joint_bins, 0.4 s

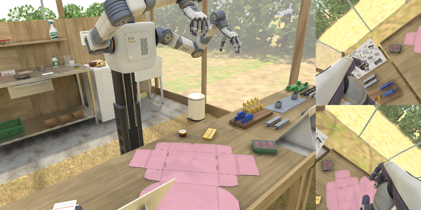R joints 114 4 -82 88 -103 97 -97, 511 101 573, 0 0 -100, 100 0 0, 24, tips 16 20 106, 16 75 107, 6 43 74, -10 40 66, -22 39 60. L joints -13 65 52 122 76 -98 13, 384 485 456, -1 -1 -100, -100 -3 1, 96, tips 15 12 123, 23 -106 124, 6 -106 125, -10 -40 66, -21 -39 60. Torso joints 861. Base. Camera 1261 -674 669, -77 53 -36, 59 81 -7

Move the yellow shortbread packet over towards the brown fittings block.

128 128 128 128 128 128 128 64 128 128 128 128 128 128 128 128 128 128 128 128 128 128 128 134 96 86 121 73 143 148 255 128 128 128 128 128 128 128 128 128 128 128 128 128 128 128 128 128 128 128
